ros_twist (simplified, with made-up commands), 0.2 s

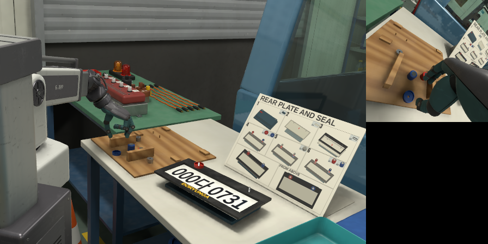R 641 -41 891, 0 -1 -100, 50 -86 0, 44, tips 15 18 122, 23 77 123, 6 77 123, -9 31 78, -18 32 70. Base. Camera -648 -539 1444, 92 19 -34, 22 -97 8

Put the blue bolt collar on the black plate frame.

twist: {linear: {x: 0.005, y: 0.026, z: -0.097}, angular: {x: 0.00, y: 0.00, z: 0.00}}
gripper: {position: 0.044}
thumb: {thumb_x: 0.000, thumb_y: 0.000, thumb_z: 0.000}
index: {index_x: 0.000, index_y: 0.000, index_z: 0.000}
middle: {middle_x: 0.000, middle_y: 0.000, middle_z: 0.000}
ring: {ring_x: 0.000, ring_y: 0.000, ring_z: 0.000}
little: {little_x: 0.000, little_y: 0.000, little_z: 0.000}
cmd_vel: {linear: {x: 0.000, y: 0.000}, angular: {z: 0.00}}
